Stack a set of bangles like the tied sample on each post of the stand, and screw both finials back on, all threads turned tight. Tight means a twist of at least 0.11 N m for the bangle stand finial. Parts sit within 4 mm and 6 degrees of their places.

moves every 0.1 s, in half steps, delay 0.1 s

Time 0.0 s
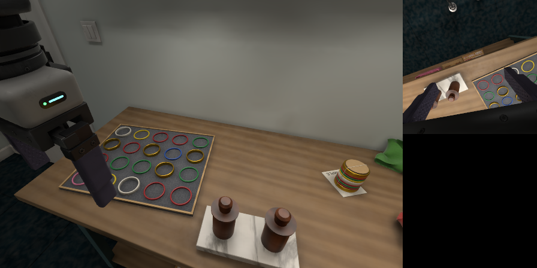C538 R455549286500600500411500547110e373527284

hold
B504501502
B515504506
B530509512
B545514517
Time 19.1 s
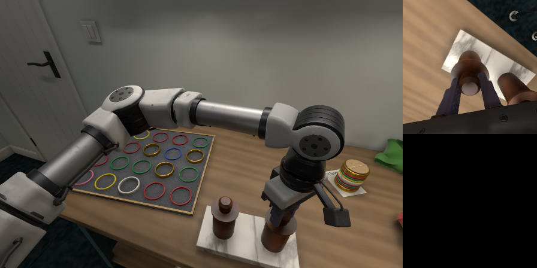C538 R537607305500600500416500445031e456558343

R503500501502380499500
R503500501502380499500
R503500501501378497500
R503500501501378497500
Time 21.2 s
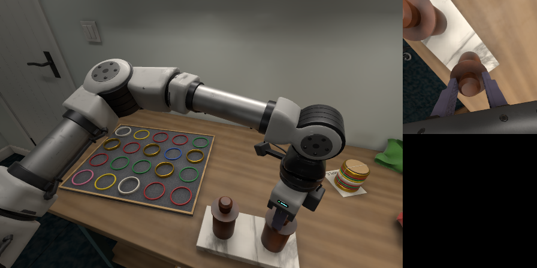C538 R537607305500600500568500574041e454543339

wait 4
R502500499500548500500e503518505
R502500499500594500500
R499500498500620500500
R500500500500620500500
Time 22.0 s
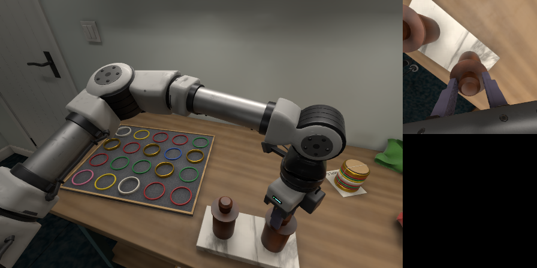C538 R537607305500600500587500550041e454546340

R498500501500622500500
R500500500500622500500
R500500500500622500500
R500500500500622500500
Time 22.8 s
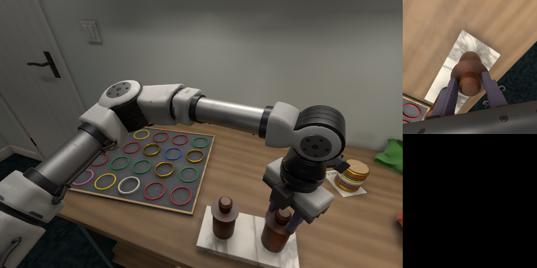C538 R537607305500600500539500408041e456556343

R500502500501622502500
R499500498501622502500
R500500500500622500500
R500500500500622500500
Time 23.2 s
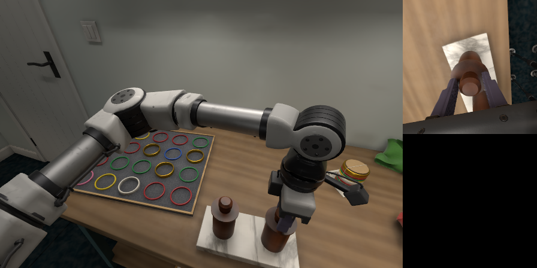C538 R537607305499600500458500409041e456560343

R500500500500622500500
R502500499500622500500
R500500500501620502500e500496500
R500500500501620502500
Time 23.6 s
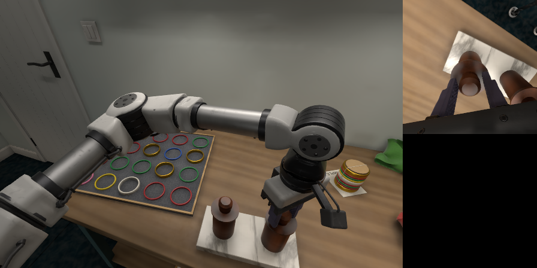C538 R537607305500600500404500471041e457563344

R500500500501622502500
R500502500498614501481
R500500500500574500500
R500500500500532500500
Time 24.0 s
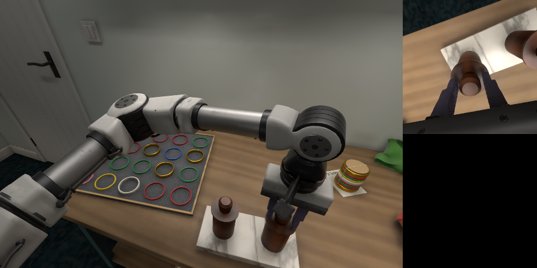C538 R537607305500600500414500551041e457563344

hold
hold
hold
R500500500500492500500
R500500500500452500500
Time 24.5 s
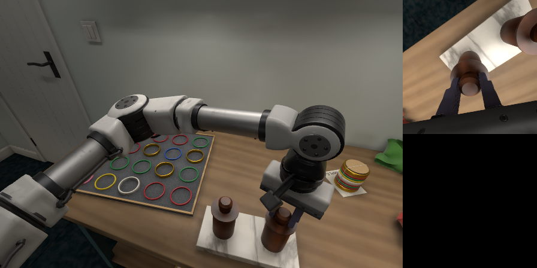C538 R537607305500600500422500562031e457564344

R500500500500410500500
R500500500500384500500
R500498500500380500500
R500498500499378498500
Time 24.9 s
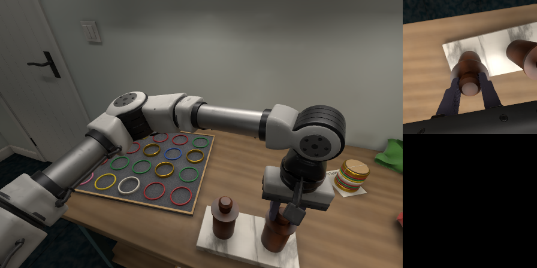C538 R537607305500600500401500516031e457561343

R500498500499378498500
R500498500500378500500
R500498500502378499500
R500498500502378499500
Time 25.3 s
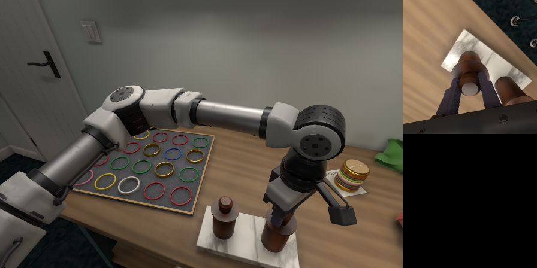C538 R537607305499600500422499437031e456558343

R500496500502378499500
R500496500501378497500
R500496500501380497500
R500496500502380499500
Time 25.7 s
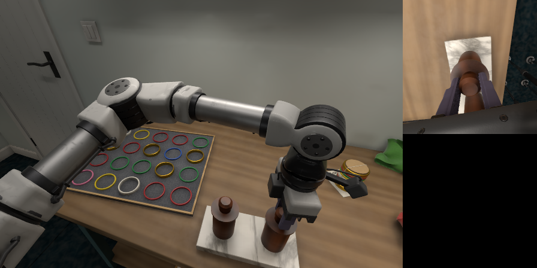C538 R537607305500600500506500400031e455552342

R500496500500378500500
R500494500502378499500
R500494500502378499500e501496497
R500494500500378500500
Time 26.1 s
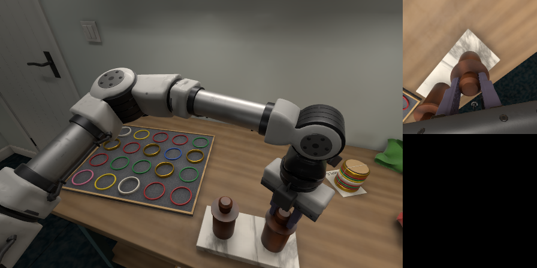C538 R537607305500600500578500438031e454547341

R500494500500378500500e498492496
R500494500500378500500e500500500
R500494500500378500500
R500494500501378497500e498488496
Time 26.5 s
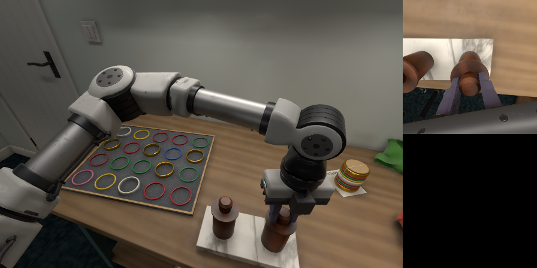C538 R537607305499600500600501507031e454547341

R500492500502386499500
R500492500500426500500
R500500500500470500500
hold
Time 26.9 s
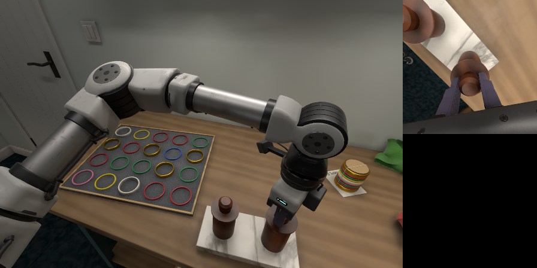C538 R537605305500600500568500573031e454544340

R500502500500500500500
hold
R501486502500504500500
R505462506500514500500
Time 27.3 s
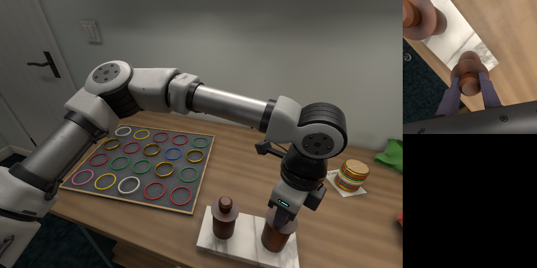C538 R537605305500600500569500573031e454544340

R516454519500540500500
R529470537500578500500
R539494550500608500500
R542510555500620500500
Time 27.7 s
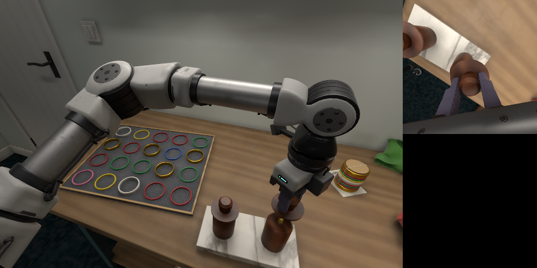C538 R541599310500600500590500543031e455544339

R539518552502622499500
R536526547502622499500
R533536542502622499500
R529546537501622502500
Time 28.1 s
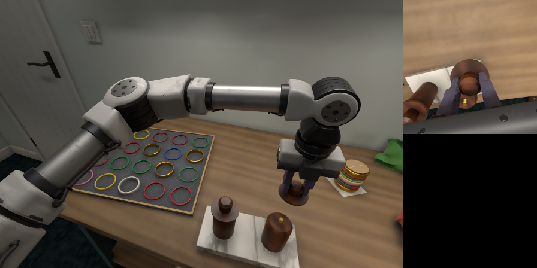C538 R549603320500600500592500462031e460552339

R525554533500622500500
R520562528500622500500
R519566526502624499500
R521564525502624499500
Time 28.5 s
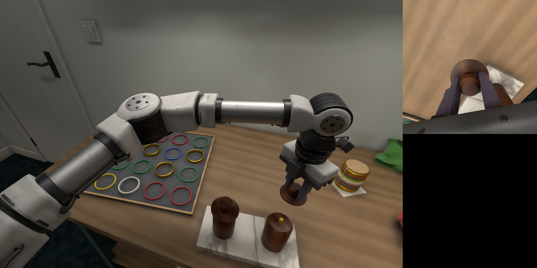C538 R553614326499600500532500405031e464561338

R518566524500614500500
R517572521500598500500
R511574514500570500500
R506562508500536500500
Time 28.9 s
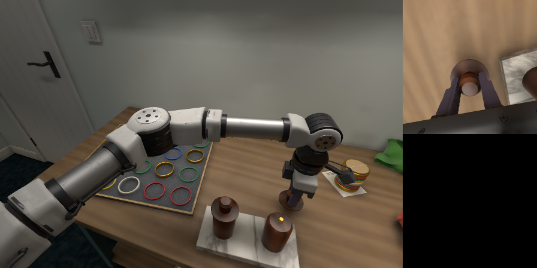C538 R557628331500600500460500408031e467569338

R502542504500510500519
hold
R500504500
hold
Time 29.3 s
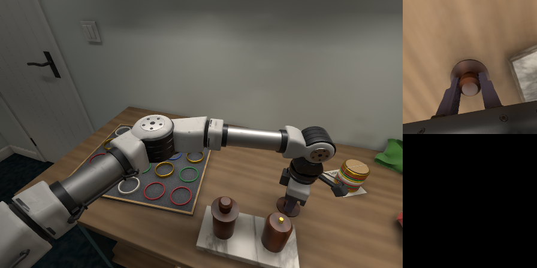C538 R557636332499600500452500412031e468574338

hold
R500500500
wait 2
R500472500500502500500
R497442499500508500500
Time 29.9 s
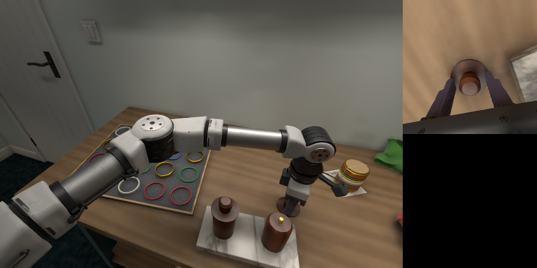C538 R557635332499600500452500412050e468573338

R483410493500534500500
R465402488500566500500
R451402481500596500500
R441414479500614500500
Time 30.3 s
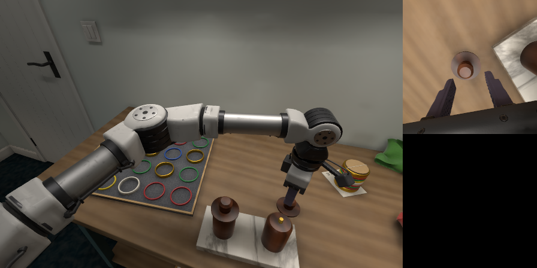C538 R553618330500600500428501431050e462564340

R432428475499622503500e449478527
R425438474499624503500
R419452470499624503500
R412462469501626502500e430468525
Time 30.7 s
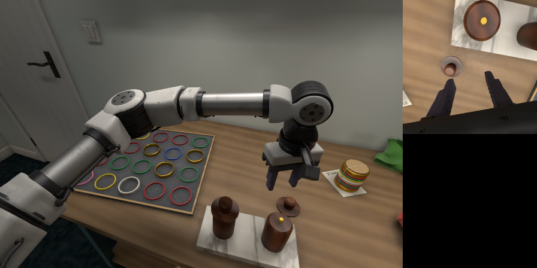C538 R541605326500600500400500497050e454560345

R406472465499626503500e427474524
R403478464499624503500e425474520
R406486465499620503500e426482518
R411490467499614503500e434494516
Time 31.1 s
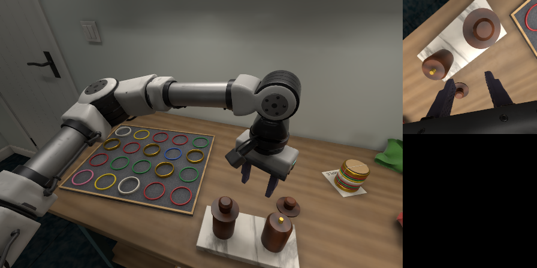C538 R521598319501600500441500581050e436554350

R427492473499594503500
R447496481499568503500
R471498490498538501500
hold
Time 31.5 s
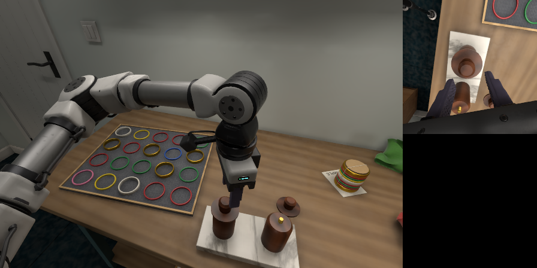C538 R508596314500600501492500600050e429556352

hold
hold
R501524497
R501548497
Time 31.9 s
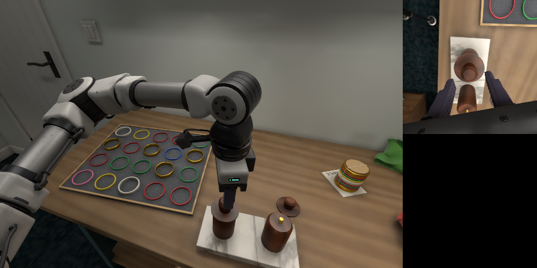C538 R507596314500600500499500600050e428557353

R499560498501500502500
R500550500
R500530500
R500512500
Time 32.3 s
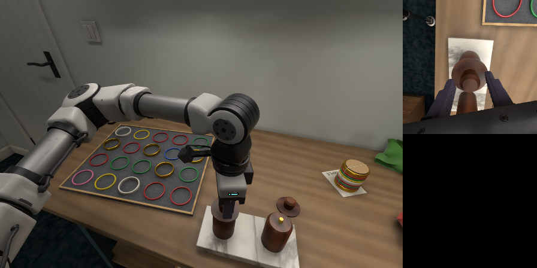C538 R507606313499600500499500600050e428561354

hold
R500500500500500500472
hold
hold
hold
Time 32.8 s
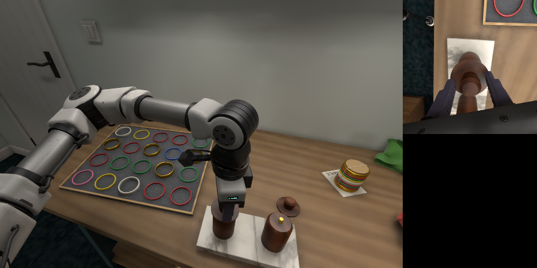C538 R507608313499600500499500600050e428562354

hold
hold
hold
hold
R500500500499452498500
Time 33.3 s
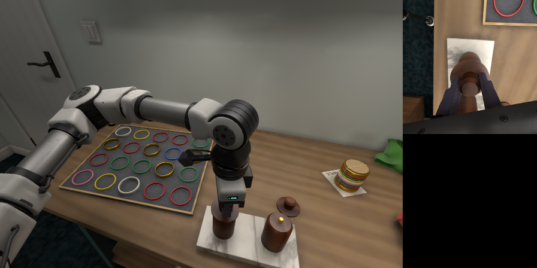C538 R507608313499600500499500600031e428562354

R500500500499406498500
R500498500500380500500
R500498500500380500500
R500498500502380499500
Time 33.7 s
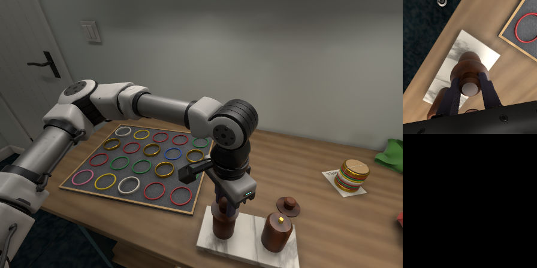C538 R507608313499600500442500581031e427558353

R500498500502380499500
R500498500502378499500
R500498500502378499500
R500498500501380497500
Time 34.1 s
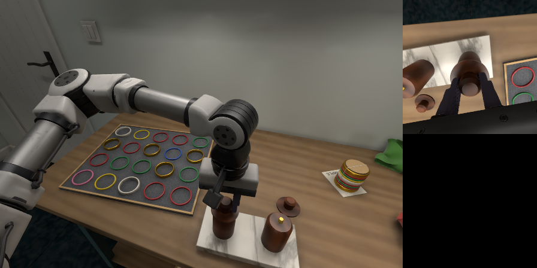C538 R507608313499600500401499511031e426551352

R500498500501380497500e498490496
R500498500501380497500
R500498500501380497500e503506501
R500498500501380497500e500502500
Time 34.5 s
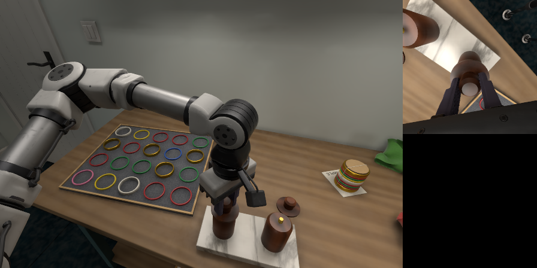C538 R507607313499600500425499434031e425547351

R500498500501378497500e500500500
R500498500502378499500e498500501
R500498500502380499500
R500498500502380499500e500500500
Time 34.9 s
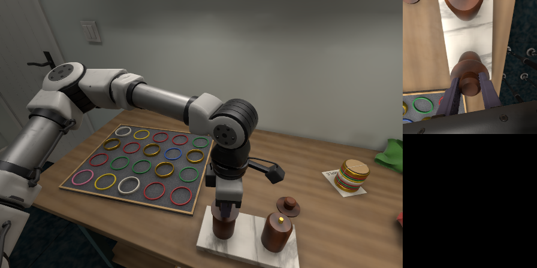C538 R507607313499600500499500400031e425548351

R500498500502380499500e500500500
R500498500502378499500e500500500
R500498500502378499500e502500499
R500498500502380499500e501494497
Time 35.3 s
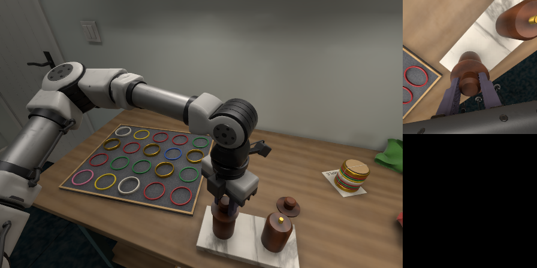C538 R507607313500600500581500441031e425548351

R500498500502380499500e503506501
R500498500502380499500e502498499
R500498500500380500500
R500498500500380500500
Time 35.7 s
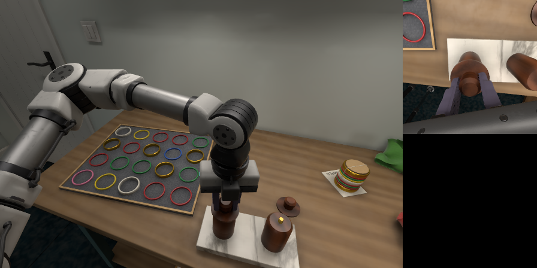C538 R507607313500600500598500520031e425546350

R500498500502386499500e500488496
R500498500502424499500
Re503514505
hold
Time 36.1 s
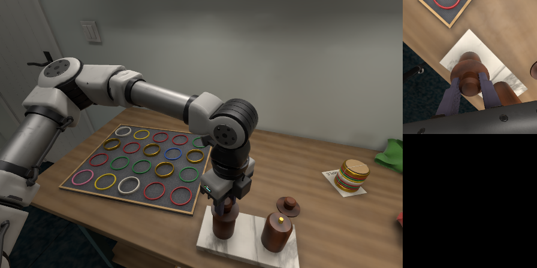C538 R507607313499600500574500567031e425545350

hold
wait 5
R500498500500500500510
hold
hold
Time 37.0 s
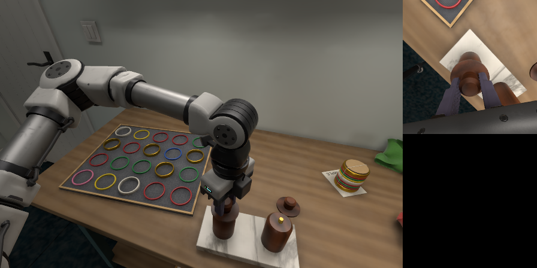C538 R507607313499600500574501567031e425546350

R500498500
R500500500500526500500
R500500500500572500500
R500500500500610500500
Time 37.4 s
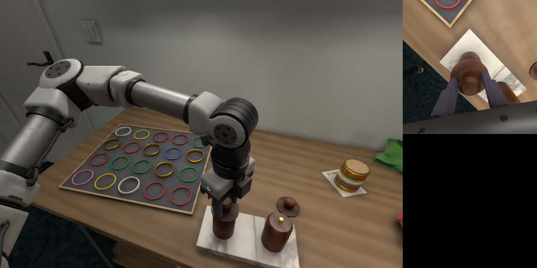C538 R507607313499600500577500563041e425546350

R500500500500624500500
R500500500500626500500e507542510
R500502500501626502500
R500500500501626502500
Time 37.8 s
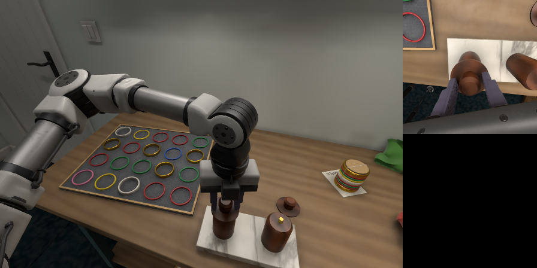C538 R507607313500600500599500488041e426553352

R500500500501626502500
R500500500498626501500e510540506
R500500500498628501500e504526505
R500502500498628501500e500500500
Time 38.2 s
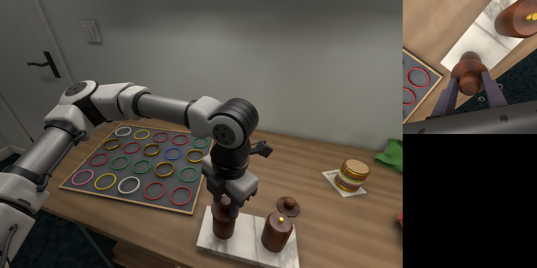C538 R507607313500600500555500416041e428560354

R500500500500626500500
R500500500500626500500
R500500500500626500500e497494499
R500500500501626502500
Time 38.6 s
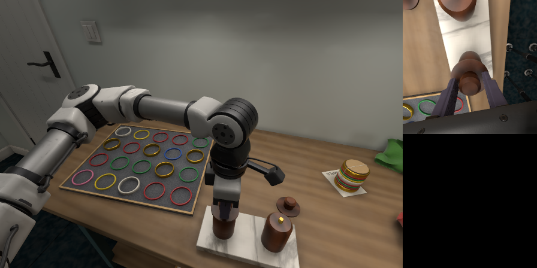C538 R507607313500600500470500404041e428562354

R500498500501626502500
R500500500498628501500e502500499
R501502502498626501500
R498500501500626500500
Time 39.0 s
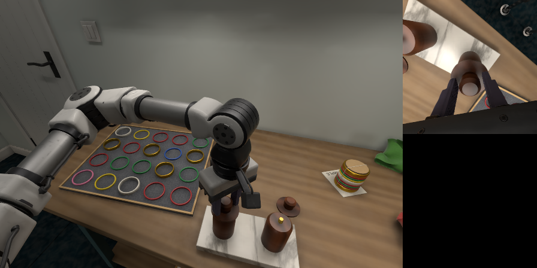C538 R507607313500600500408500462041e428562354

R499500498500626500500e499494498
R500500500500600500481e498482496
R500498500501554502500
hold
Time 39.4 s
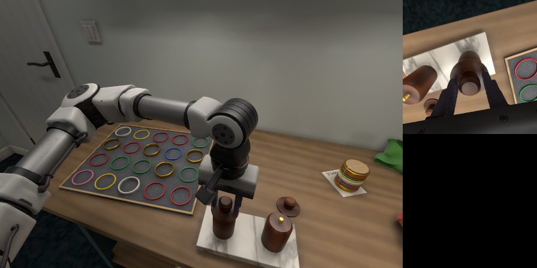C538 R507607313500600500411500546041e428560354

R500502500500502500500
hold
hold
R500500500500472500500
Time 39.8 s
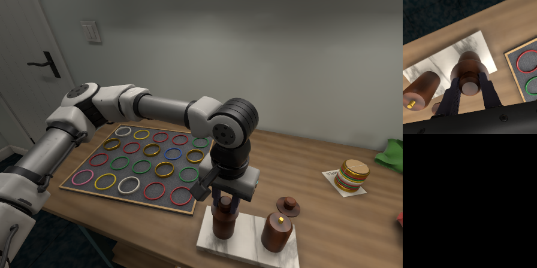C538 R507607313500600500412500548031e428560354

R500500500500426500500
R500500500499388498500
R500500500501374497500
R500500500502372499500
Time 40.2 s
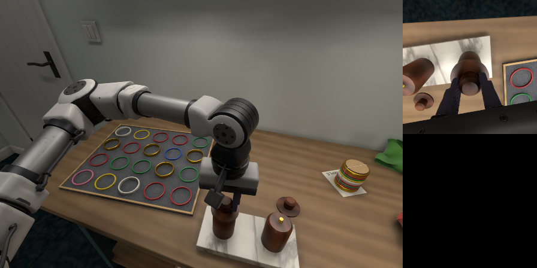C538 R507607313499600500400499507031e427557353

R500500500502372499500
R500500500501372497500
R500500500501372497500e493468490
R500500500502372499500e498490496
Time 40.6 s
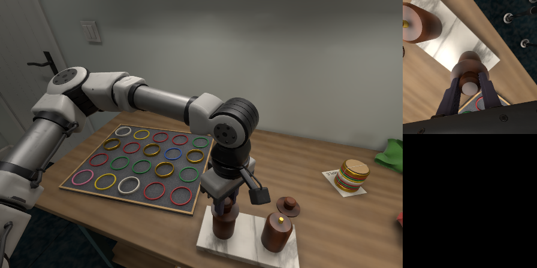C538 R507607313499600500440499420031e425548351

R500500500502372499500
R500500500502372499500e501504502
R500500500502372499500
R500500500502372499500e502510504
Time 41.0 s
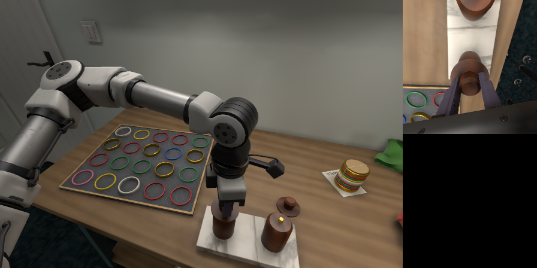C538 R507607313499600499513500401031e425547350

R500500500502372499500e500500500
R500500500502372499500e501506502
R500500500502372499500e502498499
R500500500502372499500e501494497
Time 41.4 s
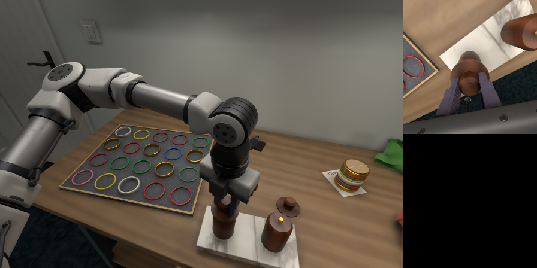C538 R507607313500600500590500457031e425548351

R500500500500372500500e502500499
R500500500500372500500e498490496
R500500500502372499500
R500500500502398499510
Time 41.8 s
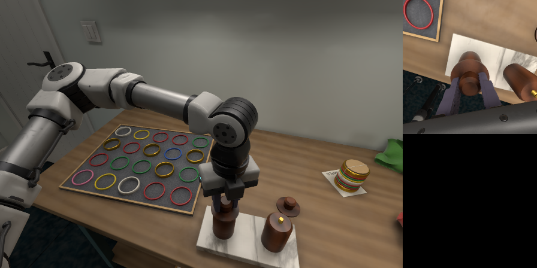C538 R507607313500600500595500533031e425547350

R500500500500446500500
R502500499500484500500
hold
R500500500
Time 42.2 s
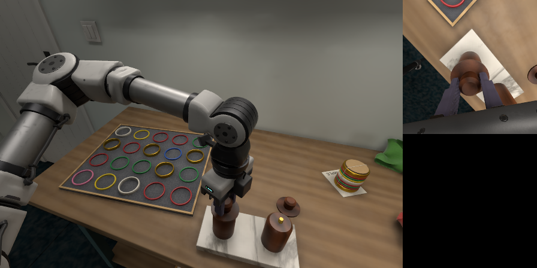C538 R507607313499600500570501572040e425542349

hold
hold
hold
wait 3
R500502500e502508504
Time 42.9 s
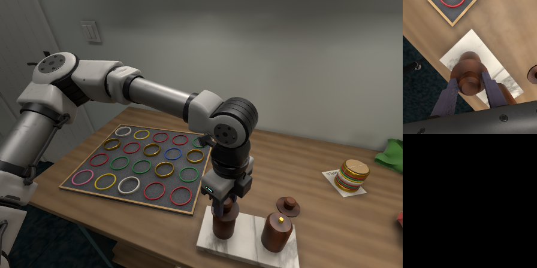C538 R507607313499600500570500571041e425542349

hold
hold
hold
R500500500500546500500
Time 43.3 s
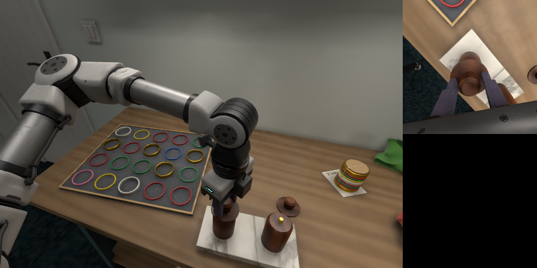C538 R507607313499600500570500571041e425543349

R500500500500594500500
R500500500500620500500
R500500500500622500500e506544513
R500500500501622502500
